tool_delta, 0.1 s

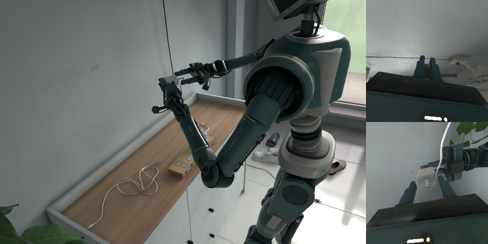R -45 417 1112, -89 0 -45, 43 29 -85, 56. L -128 419 1078, -41 -30 86, 12 -95 -28, 13. Base. Camera 809, -4 50 86, 100 8 0

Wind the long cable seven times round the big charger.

R500500500 L495501500500500500487
